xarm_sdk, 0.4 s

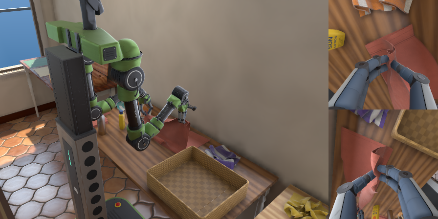R 478 -193 1032, 0 0 -100, -88 -47 0, 0, tips 0 -21 143, 12 -4 143, -12 -5 143. L 478 197 922, 0 0 -100, 88 -47 0, 1, tips 0 23 144, 12 4 144, -12 5 144. Base. Camera -560 -1217 1920, 57 66 -48, 76 -65 1
right.set_servo_cartesian([478.1, -193.3, 1032.5, -179.9, 0.1, -61.9])
right.set_gripper_position(0)
right.move_thumb(0.0, -21.3, 142.7)
right.move_index(11.5, -4.5, 143.2)
right.move_middle(-11.5, -5.4, 143.4)
left.set_servo_cartesian([478.2, 197.3, 921.5, -179.8, 0.0, 62.0])
left.set_gripper_position(4)
left.move_thumb(0.0, 22.5, 143.7)
left.move_index(11.5, 4.5, 144.3)
left.move_middle(-11.5, 5.2, 143.8)
base.move(0.0, 0.0, 0.0)

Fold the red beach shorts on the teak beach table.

right.set_servo_cartesian([479.8, -193.4, 1032.0, -179.9, 0.2, -61.9])
right.move_thumb(0.0, -4.0, 135.8)
right.move_index(11.5, -15.1, 137.0)
right.move_middle(-11.5, -17.4, 136.4)
left.set_servo_cartesian([479.7, 197.3, 921.0, -179.8, 0.0, 62.0])
left.set_gripper_position(0)
left.move_thumb(0.0, 2.6, 136.4)
left.move_index(11.5, 18.3, 136.8)
left.move_middle(-11.5, 18.1, 136.0)
base.move(1.0, 0.0, 0.0)
